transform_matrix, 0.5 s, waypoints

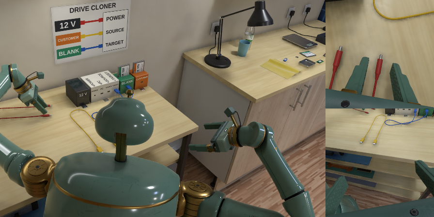R 359 -242 223, 41 76 -50, 91 -41 11, 110. L 613 422 44, 17 -51 -84, -94 -33 1, 36. Base. Camera -540 -116 938, 82 1 -57, 10 -99 12
right matrix: 0.117 0.905 0.408 0.359 0.498 -0.409 0.765 -0.242 0.859 0.114 -0.499 0.223; gripper: 0.110
left matrix: 0.286 -0.942 0.172 0.613 -0.793 -0.334 -0.509 0.422 0.537 0.009 -0.843 0.044; gripper: 0.036
base: 0.000 0.000 0.000

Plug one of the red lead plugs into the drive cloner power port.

right matrix: 0.117 0.905 0.408 0.360 0.498 -0.409 0.765 -0.242 0.859 0.114 -0.498 0.222
left matrix: 0.286 -0.942 0.173 0.610 -0.793 -0.334 -0.509 0.419 0.538 0.009 -0.843 0.016
